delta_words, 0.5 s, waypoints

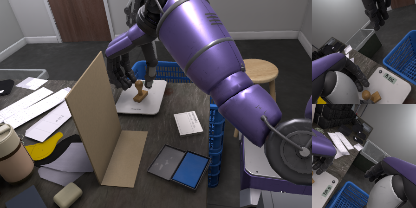R -36 339 951, 0 100 0, -97 0 25, 168, tips 26 -18 216, 37 182 218, 7 183 219, -22 184 213, -49 181 180. L -108 452 750, 0 100 0, 87 0 -49, 45, tips 26 -43 218, 37 -114 220, 7 -115 219, -22 -111 213, -49 -115 191. Camera 546, -6 60 80, 100 10 0

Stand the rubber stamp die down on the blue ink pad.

R right 0 L up 46 away 1 tipaway 0 open 56t500524500i500469500m501470500r500465500l501466500
